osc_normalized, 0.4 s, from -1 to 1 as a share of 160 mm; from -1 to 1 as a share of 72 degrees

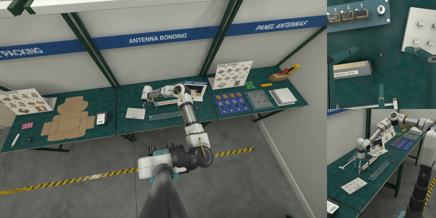R 605 43 54, 0 0 -100, 61 79 0, 140, tips 0 -76 199, 66 38 199, -67 38 200. Base. Camera 40 -13 1161, 41 -6 -91, -16 -99 0

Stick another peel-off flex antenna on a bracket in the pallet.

[0.000, 0.000, 0.000, 0.000, 0.000, 0.000, -0.17, 0.000, 0.117, -0.003, -0.090, -0.047, -0.003, 0.087, -0.052, -0.003, 0.000, 0.000, 0.000]
